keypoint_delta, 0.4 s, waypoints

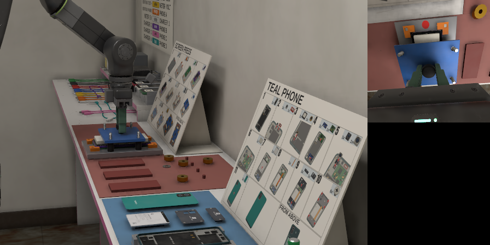R -176 427 1729, 0 100 0, 26 0 -96, 29. Base. Camera 498, 0 23 97, 100 -1 0

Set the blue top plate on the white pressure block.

R500502500498501511503501489
